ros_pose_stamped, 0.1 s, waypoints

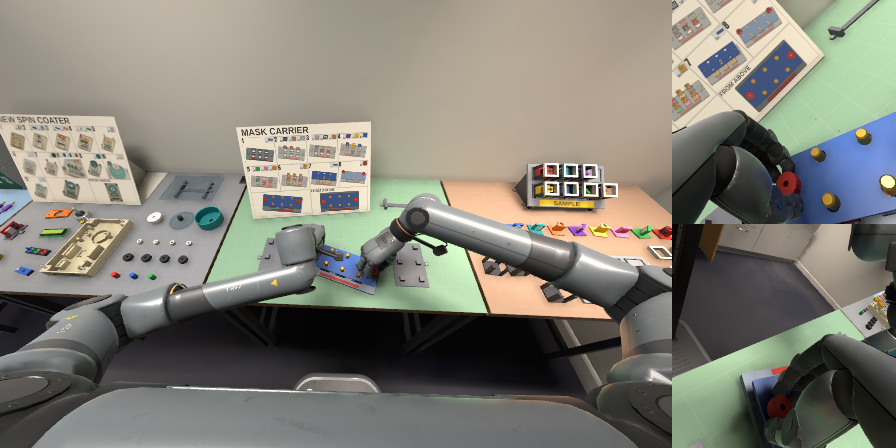R 421 -101 45, 0 0 -100, -37 93 0, 22, tips 17 28 124, 25 67 125, 6 66 125, -13 40 66. L 478 67 45, 0 0 -100, -100 7 1, 21, tips 17 -29 124, 25 -67 125, 6 -67 124, -13 -40 67. Base. Camera 126 2 619, 62 2 -78, 3 -100 0
right_pose: {position: {x: 0.4212, y: -0.1013, z: 0.0447}, orientation: {x: 0.189, y: -0.982, z: 0.000, w: 0.002}}
right_gripper: {position: 0.0218}
right_thumb: {thumb_x: 0.0167, thumb_y: 0.0284, thumb_z: 0.1239}
right_index: {index_x: 0.0253, index_y: 0.0673, index_z: 0.1251}
right_middle: {middle_x: 0.0056, middle_y: 0.0662, middle_z: 0.1249}
right_ring: {ring_x: -0.0131, ring_y: 0.0398, ring_z: 0.0662}
left_pose: {position: {x: 0.4775, y: 0.0669, z: 0.0454}, orientation: {x: 0.682, y: -0.732, z: -0.003, w: 0.001}}
left_gripper: {position: 0.0214}
left_thumb: {thumb_x: 0.0171, thumb_y: -0.0290, thumb_z: 0.1236}
left_index: {index_x: 0.0253, index_y: -0.0670, index_z: 0.1246}
left_middle: {middle_x: 0.0056, middle_y: -0.0668, middle_z: 0.1243}
left_ring: {ring_x: -0.0131, ring_y: -0.0399, ring_z: 0.0667}
base: {forward: 0.0000, left: 0.0000, turn_left: 0.000}

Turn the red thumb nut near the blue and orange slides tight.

right_pose: {position: {x: 0.4212, y: -0.1013, z: 0.0451}, orientation: {x: 0.033, y: -0.999, z: 0.000, w: 0.002}}
right_gripper: {position: 0.0198}
right_thumb: {thumb_x: 0.0168, thumb_y: 0.0302, thumb_z: 0.1239}
right_index: {index_x: 0.0255, index_y: 0.0649, index_z: 0.1243}
right_middle: {middle_x: 0.0056, middle_y: 0.0649, middle_z: 0.1248}
right_ring: {ring_x: -0.0132, ring_y: 0.0399, ring_z: 0.0660}
left_pose: {position: {x: 0.4771, y: 0.0672, z: 0.0459}, orientation: {x: 0.559, y: -0.829, z: -0.003, w: 0.000}}
left_gripper: {position: 0.0050}
left_thumb: {thumb_x: 0.0179, thumb_y: -0.0371, thumb_z: 0.1209}
left_index: {index_x: 0.0254, index_y: -0.0626, index_z: 0.1236}
left_middle: {middle_x: 0.0056, middle_y: -0.0627, middle_z: 0.1226}
left_ring: {ring_x: -0.0131, ring_y: -0.0399, ring_z: 0.0650}
